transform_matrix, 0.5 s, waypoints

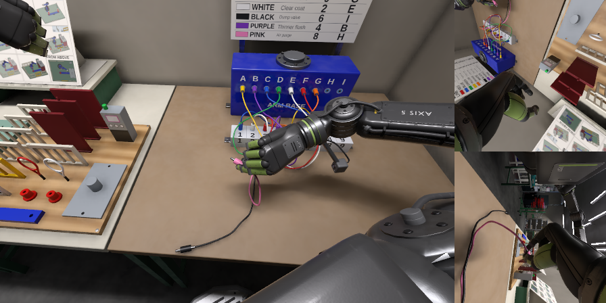R 336 -195 133, 61 53 -59, -53 83 20, 2, tips 16 35 124, 17 58 126, 7 45 63, -10 43 56, -22 42 51. L 664 137 333, 81 2 -59, 38 75 54, 14, tips 15 -26 124, 15 -68 126, 6 -43 74, -10 -40 66, -21 -39 60. Base. Head -26 49. Camera 92 -36 505, 59 -29 -75, -44 -90 0
right matrix: -0.595 -0.528 0.606 0.336 -0.192 0.826 0.530 -0.195 -0.780 0.199 -0.593 0.133; gripper: 0.002; thumb: 0.016 0.035 0.124; index: 0.017 0.058 0.126; middle: 0.007 0.045 0.063; ring: -0.010 0.043 0.056; little: -0.022 0.042 0.051
left matrix: -0.453 0.382 0.806 0.664 0.661 0.750 0.016 0.137 -0.598 0.540 -0.592 0.333; gripper: 0.014; thumb: 0.015 -0.026 0.124; index: 0.015 -0.068 0.126; middle: 0.006 -0.043 0.074; ring: -0.010 -0.040 0.066; little: -0.021 -0.039 0.060
base: 0.000 0.000 0.000
head: -0.452 0.851

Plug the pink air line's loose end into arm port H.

right matrix: -0.646 -0.194 0.739 0.350 0.123 0.928 0.352 -0.304 -0.754 0.318 -0.575 0.154; gripper: 0.000; thumb: 0.019 0.060 0.114; index: 0.021 0.032 0.114; ring: -0.011 0.044 0.055; little: -0.021 0.041 0.051
left matrix: -0.453 0.382 0.806 0.663 0.661 0.750 0.017 0.137 -0.598 0.540 -0.592 0.333; thumb: 0.016 -0.025 0.124; index: 0.015 -0.068 0.125
head: -0.450 0.851
